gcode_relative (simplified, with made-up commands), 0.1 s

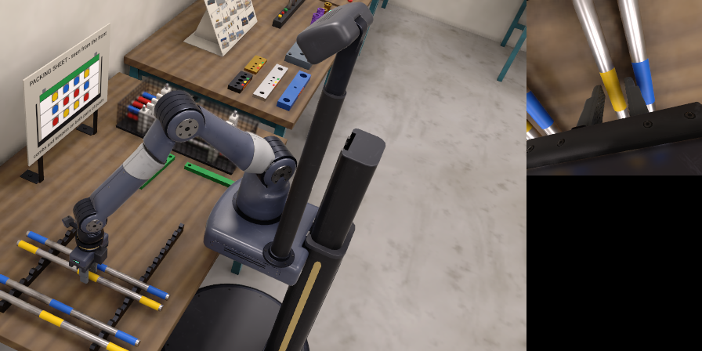R 383 390 837, 0 0 -100, 2 -100 0, 31. Base. Camera -186 1260 2137, 16 -75 -64, -91 -36 21

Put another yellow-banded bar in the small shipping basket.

G91 G1 X0.0 Y0.0 Z0.0 A0.0 B0.0 C0.0 S0.0
